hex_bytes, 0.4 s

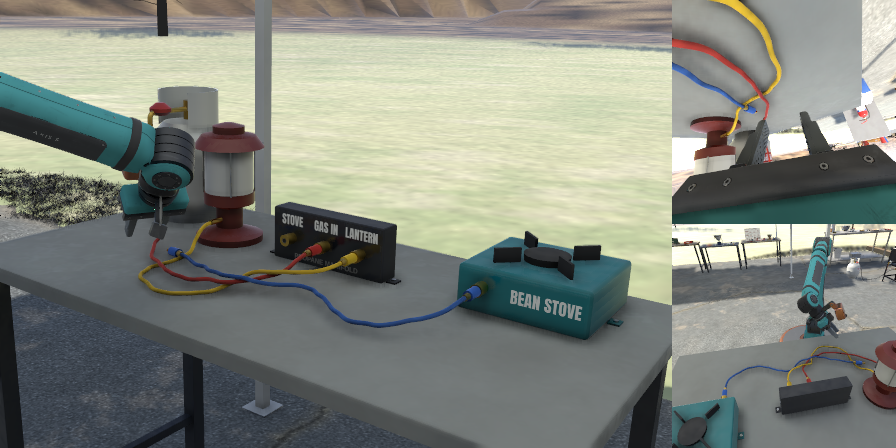R -345 413 1411, -35 71 61, -87 0 -49, 44. Base. Camera 521, 1 27 96, 100 -3 0

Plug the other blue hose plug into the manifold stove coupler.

7075BD9C378787D768A06800800800
